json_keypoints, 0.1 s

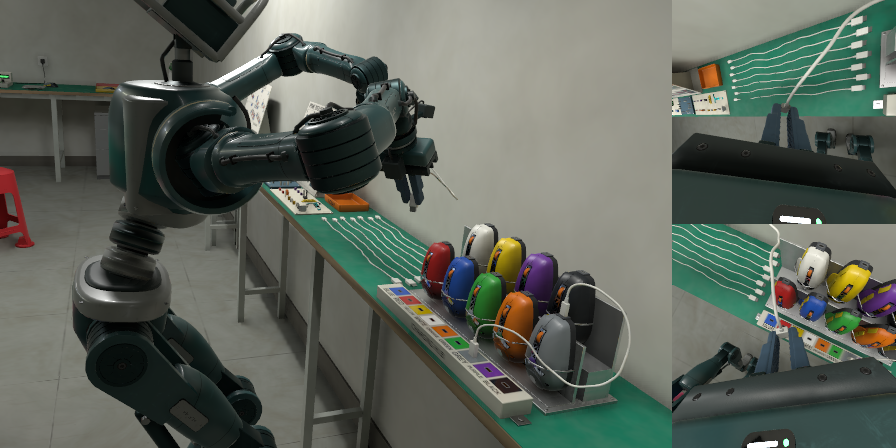R 416 -215 1053, 46 27 -85, 61 -79 7, 15. L 475 76 1075, 35 38 -86, -31 -82 -48, 11. Base. Camera -102 -1165 1307, 35 89 -28, 94 -34 7
{"right": {"points": [361.5, -247.4, 1154.1, 405.8, -200.9, 1051.3, 426.9, -228.3, 1053.8]}, "left": {"points": [432.9, 30.8, 1177.9, 469.8, 63.2, 1067.3, 479.3, 88.5, 1082.2]}, "base": [0.0, 0.0, 0.000]}

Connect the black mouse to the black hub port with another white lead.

{"right": {"points": [361.4, -247.7, 1154.0, 410.2, -206.9, 1051.7, 422.4, -222.7, 1053.2]}, "left": {"points": [432.8, 30.6, 1178.0, 471.4, 67.4, 1070.0, 477.6, 83.8, 1079.7]}, "base": [14.3, -30.9, -0.097]}
